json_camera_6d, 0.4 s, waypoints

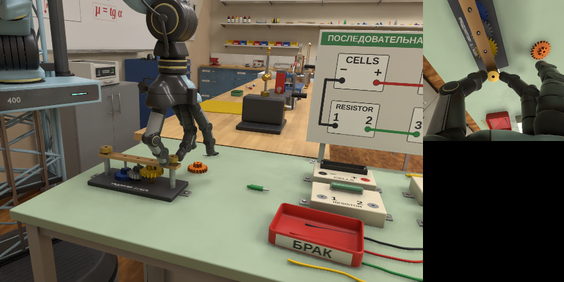R -86 29 699, -4 95 29, 65 -20 74, 22, tips 0 -24 175, 30 95 176, 0 21 177, -30 94 176. Camera 1148, 3 -96 -29
{"arm": {"position": [-0.086, 0.029, 0.699], "rotation": [-0.761, -0.218, 0.611, 0.647, -0.202, 0.735], "gripper": 0.022, "thumb": [0.000, -0.024, 0.175], "index": [0.030, 0.095, 0.176], "middle": [0.000, 0.021, 0.177], "ring": [-0.030, 0.094, 0.176]}}

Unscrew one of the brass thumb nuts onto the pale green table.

{"arm": {"position": [-0.086, 0.028, 0.699], "rotation": [-0.997, -0.010, -0.081, -0.074, -0.301, 0.951], "gripper": 0.007, "thumb": [0.000, -0.016, 0.173], "index": [0.030, 0.095, 0.176], "middle": [0.000, 0.008, 0.173], "ring": [-0.030, 0.094, 0.176]}}
